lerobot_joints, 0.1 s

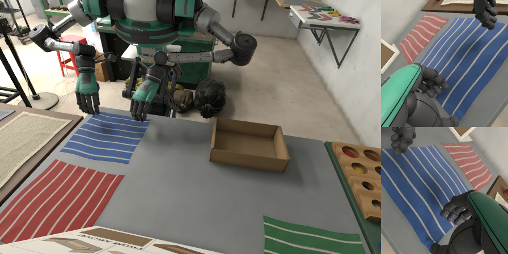R joints 50 53 -61 130 34 -72 48, 435 -93 845, 1 0 -100, 92 38 1, 48, tips 14 15 124, 21 78 125, 4 78 125, -13 78 121, -28 81 109. L joints 66 59 -78 131 36 -65 57, 432 101 845, 2 -1 -100, -93 37 -2, 48, tips 15 -15 124, 21 -78 126, 4 -78 125, -13 -78 121, -27 -81 109. Torso joints 228. Base. Camera 1071 385 1357, -76 -10 -65, -18 98 5
{"right_j1.pos": 50.1, "right_j2.pos": 52.9, "right_j3.pos": -61.2, "right_j4.pos": 129.8, "right_j5.pos": 34.0, "right_j6.pos": -71.6, "right_j7.pos": 47.9, "right_grip.pos": 50, "right_thumb_x.pos": 14.3, "right_thumb_y.pos": 14.9, "right_thumb_z.pos": 124.1, "right_index_x.pos": 21.2, "right_index_y.pos": 78.4, "right_index_z.pos": 125.5, "right_middle_x.pos": 3.8, "right_middle_y.pos": 77.8, "right_middle_z.pos": 125.5, "right_ring_x.pos": -12.5, "right_ring_y.pos": 78.2, "right_ring_z.pos": 121.4, "right_little_x.pos": -27.7, "right_little_y.pos": 80.6, "right_little_z.pos": 109.2, "left_j1.pos": 66.4, "left_j2.pos": 58.9, "left_j3.pos": -78.5, "left_j4.pos": 131.1, "left_j5.pos": 36.4, "left_j6.pos": -64.6, "left_j7.pos": 56.6, "left_grip.pos": 50, "left_thumb_x.pos": 14.7, "left_thumb_y.pos": -15.1, "left_thumb_z.pos": 124.1, "left_index_x.pos": 21.4, "left_index_y.pos": -78.3, "left_index_z.pos": 125.8, "left_middle_x.pos": 3.5, "left_middle_y.pos": -78.1, "left_middle_z.pos": 124.9, "left_ring_x.pos": -12.6, "left_ring_y.pos": -78.5, "left_ring_z.pos": 121.3, "left_little_x.pos": -27.2, "left_little_y.pos": -80.6, "left_little_z.pos": 108.9, "t1.pos": 228.4, "forward.pos": 0.0, "left.pos": 0.0, "turn_left.pos": 0.0}

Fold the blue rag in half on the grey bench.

{"right_j1.pos": 49.8, "right_j2.pos": 52.6, "right_j3.pos": -61.6, "right_j4.pos": 129.6, "right_j5.pos": 33.7, "right_j6.pos": -71.8, "right_j7.pos": 48.0, "right_grip.pos": 49, "right_thumb_x.pos": 15.3, "right_thumb_y.pos": 16.1, "right_thumb_z.pos": 124.2, "right_index_x.pos": 21.7, "right_index_y.pos": 78.1, "right_index_z.pos": 125.7, "right_middle_x.pos": 3.5, "right_middle_y.pos": 78.1, "right_middle_z.pos": 124.9, "right_ring_x.pos": -12.5, "right_ring_y.pos": 78.5, "right_ring_z.pos": 121.4, "right_little_x.pos": -27.7, "right_little_y.pos": 80.8, "right_little_z.pos": 109.2, "left_j1.pos": 66.2, "left_j2.pos": 58.3, "left_j3.pos": -78.8, "left_j4.pos": 130.7, "left_j5.pos": 36.3, "left_j6.pos": -65.1, "left_j7.pos": 56.6, "left_grip.pos": 50, "left_thumb_x.pos": 14.6, "left_thumb_y.pos": -15.9, "left_thumb_z.pos": 124.0, "left_index_x.pos": 21.4, "left_index_y.pos": -78.4, "left_index_z.pos": 125.8, "left_middle_x.pos": 3.6, "left_middle_y.pos": -78.2, "left_middle_z.pos": 124.8, "left_ring_x.pos": -12.7, "left_ring_y.pos": -78.8, "left_ring_z.pos": 121.2, "left_little_x.pos": -27.1, "left_little_y.pos": -80.8, "left_little_z.pos": 108.8, "t1.pos": 228.4, "forward.pos": 0.0, "left.pos": -0.1, "turn_left.pos": 0.0}
